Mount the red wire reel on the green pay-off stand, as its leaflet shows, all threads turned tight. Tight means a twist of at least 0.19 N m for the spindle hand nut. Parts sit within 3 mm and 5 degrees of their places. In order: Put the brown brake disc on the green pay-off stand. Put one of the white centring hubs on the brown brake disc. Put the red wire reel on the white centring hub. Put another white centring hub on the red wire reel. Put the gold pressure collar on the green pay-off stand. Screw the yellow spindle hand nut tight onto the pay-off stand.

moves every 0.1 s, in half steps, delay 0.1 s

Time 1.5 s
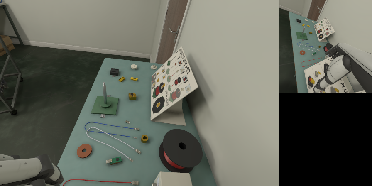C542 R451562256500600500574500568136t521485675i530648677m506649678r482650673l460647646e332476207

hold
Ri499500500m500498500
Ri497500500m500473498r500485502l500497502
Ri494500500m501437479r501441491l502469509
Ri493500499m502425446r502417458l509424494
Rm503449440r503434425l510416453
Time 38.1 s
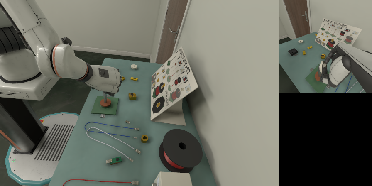C542 R468606377485589543595500532010t523543653i525585656m509563593r486560583l469558575e386480377

R494596511t503506500r500501498
R492596512t503506499i501493497m500501498r500501498
R491584511l500500499
R491562511
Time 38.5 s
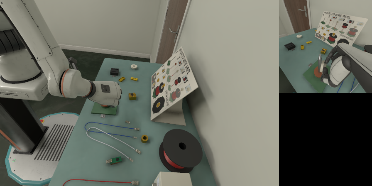C542 R468624377485589544595500532009t521544653i525586657m509564590r486561580l469559573e398487369

R491540511
R489522512
R489518512
hold
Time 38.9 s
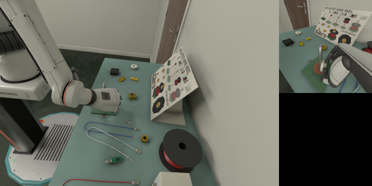C542 R468632377485589544595500532011t521543653i525586655m509564589r486561580l468559573e403491366

hold
R497500500
R502486490
R504468489
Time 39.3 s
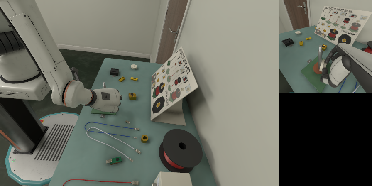C542 R468632376485589543595500532011t523543654i525585656m509564589r486561580l468559573e402491366

R503452492t501505498i501495498
R502446496503504503500t500503499i500497499m500499501
R499446496508508506500m500499502r500499502l501500501
R498464486512512511500t500504499m500499503l501499502
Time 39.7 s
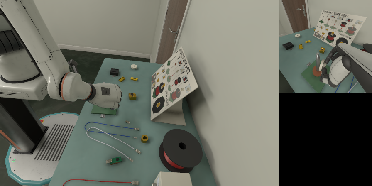C542 R469622375485588545596501530010t524542655i525585656m509564590r486561580l468559573e398487369

R500486476515516514500t500505498i501496498
R500500470519520518500i501495498m500500499r500500499l501500500
R500500470523522520500t500503499i501497499m500500499r500500499
R500500470521522521500m500500501r500500501l501500500
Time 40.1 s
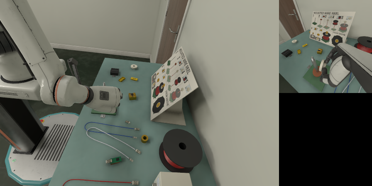C542 R469619370482580557598509517010t523542655i525585656m509563591r486560581l469558574e397488366

R499500472520522520500l501500501
R499500474520522520500m500500502
R497500476521522521500
R497498476520522523500t500504499i500496499
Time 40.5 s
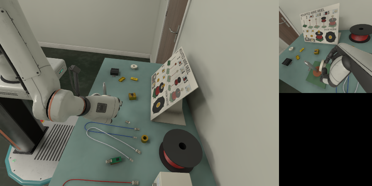C542 R469618365482566573597523503010t523542655i526585656m509563593r486560582l469558575e399492359

R497496476519522521500t500505498i500496498m500500499
R497494476519522521500i501495498m500500498r500500499l500500499
R496494477520520523500t500506498i501494498m500501497r500501498l500501498
R497492479520520523500t500507497i501494497
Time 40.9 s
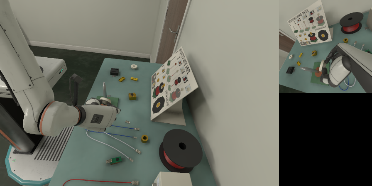C542 R469617360486551585592539492010t523542655i525585657m509563592r486560582l469558574e400495354

R498492480520520523500i501493497r499501498
R497490481520520523500m500500499
R495488483520520523500
R495486486518520524500
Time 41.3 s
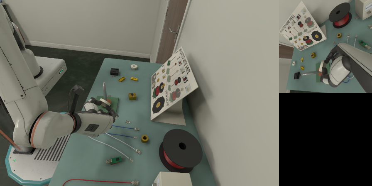C542 R469614356492535593581557486010t523542655i525585657m509564590r485561580l469559573e400498350

R495484488518520524500
R495482491520518523500
R495482494521518524500
R496482495520518525500
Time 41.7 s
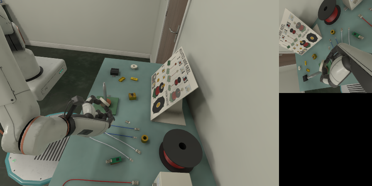C542 R468610353502520598567573484010t522542655i525585657m509564589r485561580l469559573e399498348

R496480498520518525500
R496480501520518525500
R495480504520518525500
R494480505518518524500
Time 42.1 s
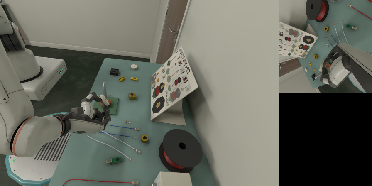C542 R468605353514506599549586488010t523542655i525585657m509564589r485561580l469559573e398498348

R494480508518518524500
R492480509520516525500
R494480511521516527500
R495482512520516525500
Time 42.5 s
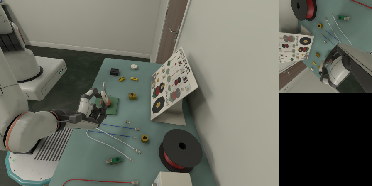C542 R468600354528496596530595496010t523542655i525585657m509564589r485561580l469559573e395495350

R495480512518516527500
R495482512518516527500
R495482515520516525500
R495482515520516525500
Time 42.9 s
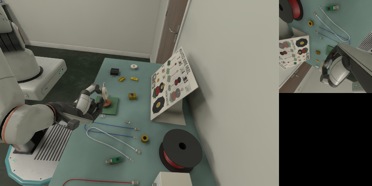C542 R468596356542489590510599507010t523542655i525585657m509564589r485561580l469559573e393492353

R493482517518514527500
R495480518519514528500
R496482520519514528500
R495482518518514527500
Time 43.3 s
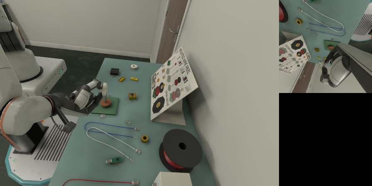C542 R468592360556487582490597522010t523542655i525585657m509564589r485561580l469559573e391489356

R493482519518514527500
R496482520518514527500
R496484520519514528500
R496484522519512528500
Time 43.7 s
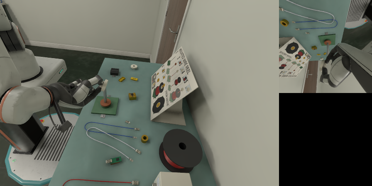C542 R467589363568489573474589537010t523542655i525585657m509564589r485561580l469559573e388486361

R496484522518512527500
R497484521518512527500
R497484521518512529500
R496486522518512529500
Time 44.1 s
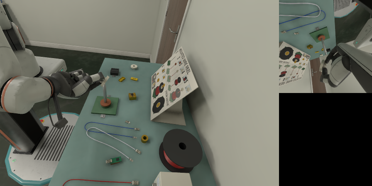C542 R467586367577496564460576552010t523542655i525585657m509564589r485561580l469559573e385484365

R496486522519512528500
R497488524519512528500
R498488525518512529500
R497490524518512529500
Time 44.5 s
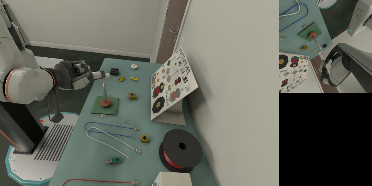C542 R467583372583506556451557566010t523542655i525585657m509564589r485561580l469559573e383482370

R497492524518512529500
R498496525518510529500
R500498524518510529500
R500500521518510529500
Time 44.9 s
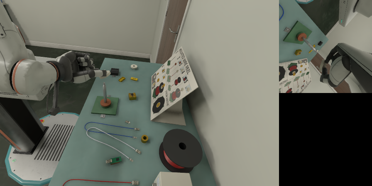C542 R467583377585519550447535577010t523542655i525585657m509564589r485561580l469559573e382480373

R499504520518510529500
R497508518518510529500
R499512517518510529500
R500520516517510528500
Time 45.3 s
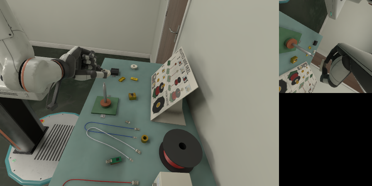C542 R467585381583532546449512585010t523542655i525585657m509564589r485561580l469559573e382480374

R501526513515508526500
R499532508513506521500
R498532504508504515500
R498520501504504507500
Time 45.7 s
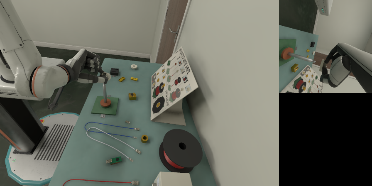C542 R467592383579542545453493588010t523542655i525585657m509564589r485561580l469559573e387482371

R498504501501502502500
Ri501494497
Rt501504498i501496498
R500500500500500500500i501497499m500500501r500499501l501499501
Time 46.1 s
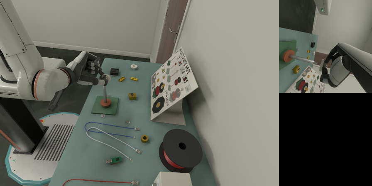C542 R467594383578543545454491588010t523543655i525585657m509564589r485561580l469559573e388483370

Rm500499503r500499502l501499502
Rr500499502
Rm500499502r500500502
R497500500
R493508501493500501500
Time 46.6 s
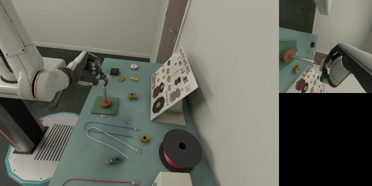C542 R467594383578543545454491588010t523542654i526585657m509563592r486560582l469558575e388483370

R490516501487500503500
R492522499489500502500t500504499i500496498m500500501l501500501
R494528500493500501500t500503499
R497532500496500501500
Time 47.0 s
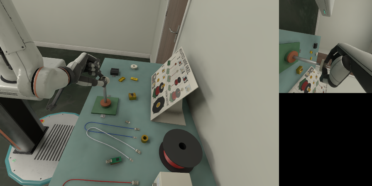C542 R466597383578547542454496589010t523542654i525585657m509562593r486560583l469558575e387483371

R498532501
R500530500t501504498
R500532500i501497499
R498540501
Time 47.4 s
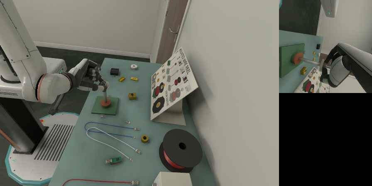C542 R465605383578548541454498589010t523542655i525585657m509562593r486560583l469558576e391485368

R498550501t500504499
R497566500
R497578500t500505499i501496498m500501499r500500499l500500499
R500574500t500505498i501495498m500501498r500500498l500500498
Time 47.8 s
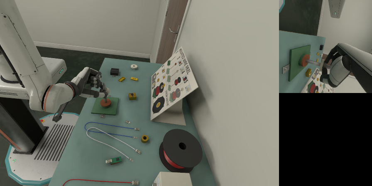C542 R465616383578548541454498589010t523542655i526585657m509562593r486560583l469558576e398491361

R498568501t500506497i500494497m500501497r500501497l500501498
R497548500t500507497
R497528500i501493497m500500498r500501498l501501499
R498512501
